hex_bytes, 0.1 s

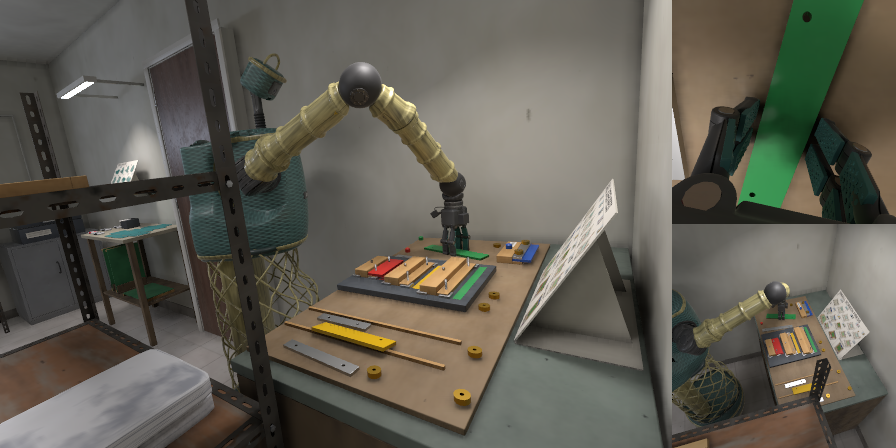R 386 373 1197, 0 100 0, 82 -1 57, 61. Camera 404, -2 19 98, 99 12 0

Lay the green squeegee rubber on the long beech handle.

8037F6802800800800D0F
